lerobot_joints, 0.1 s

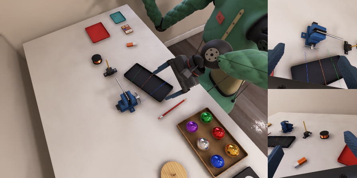R joints 21 30 25 135 -93 81 -13, 595 -342 211, 64 76 -13, 77 -64 3, 110. L joints -19 116 33 138 -103 50 88, 622 286 205, 68 -18 -71, 10 -93 34, 97. Torso joints 470. Camera 788 588 742, -9 -51 -86, -95 29 -7
{"right_j1.pos": 20.8, "right_j2.pos": 29.6, "right_j3.pos": 25.1, "right_j4.pos": 135.2, "right_j5.pos": -93.2, "right_j6.pos": 81.1, "right_j7.pos": -12.8, "right_grip.pos": 100, "left_j1.pos": -18.5, "left_j2.pos": 115.6, "left_j3.pos": 32.7, "left_j4.pos": 138.3, "left_j5.pos": -103.1, "left_j6.pos": 50.3, "left_j7.pos": 88.4, "left_grip.pos": 88, "t1.pos": 469.8}

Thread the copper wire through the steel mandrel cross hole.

{"right_j1.pos": 20.8, "right_j2.pos": 29.6, "right_j3.pos": 25.1, "right_j4.pos": 135.3, "right_j5.pos": -93.2, "right_j6.pos": 81.1, "right_j7.pos": -12.8, "right_grip.pos": 100, "left_j1.pos": -23.5, "left_j2.pos": 125.9, "left_j3.pos": 35.1, "left_j4.pos": 137.3, "left_j5.pos": -100.8, "left_j6.pos": 52.2, "left_j7.pos": 98.6, "left_grip.pos": 77, "t1.pos": 469.7}
